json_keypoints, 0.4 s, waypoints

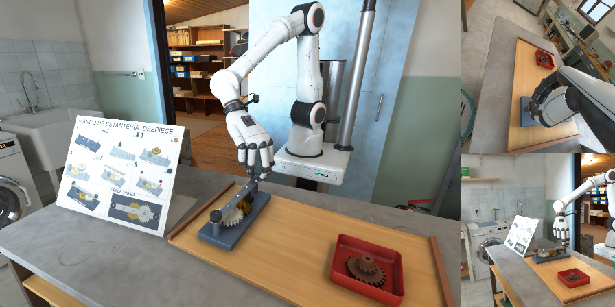R 494 -52 966, -1 0 -100, 47 88 0, 22, tips 21 44 176, 33 88 178, 9 88 177, -14 57 87, -30 57 78. Base. Camera 1104 210 1306, -80 -46 -38, -49 87 -2
{"arm": {"points": [495.3, -52.3, 1086.0, 484.5, -70.2, 965.9, 504.4, -33.1, 966.0], "thumb": [20.9, 44.5, 176.0], "index": [33.5, 87.9, 177.6], "middle": [9.1, 87.9, 177.5], "ring": [-13.6, 57.0, 86.9], "little": [-29.7, 57.0, 78.1]}, "base": [0.0, 0.0, 0.000]}

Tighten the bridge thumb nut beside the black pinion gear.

{"arm": {"points": [491.9, -51.9, 1086.3, 480.8, -56.7, 966.3, 504.2, -45.8, 966.4], "thumb": [22.8, 53.1, 173.8], "index": [32.8, 83.4, 176.3], "middle": [9.1, 83.7, 176.3], "ring": [-14.5, 58.6, 80.6], "little": [-30.2, 58.7, 73.2]}, "base": [-0.1, 0.2, 0.001]}
